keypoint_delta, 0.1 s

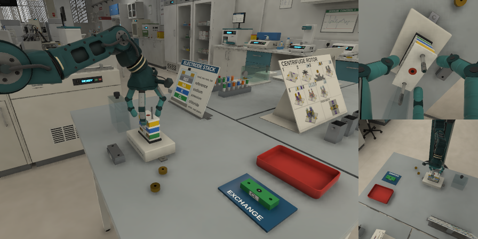R -111 263 625, -1 100 1, -85 0 -53, 71, tips 0 -44 153, 37 22 152, -38 22 152. Base. Camera 385, 0 41 91, 100 0 0

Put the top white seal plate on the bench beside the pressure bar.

R498500501491500492514501505t500509500i493496500m507496500 B500500500
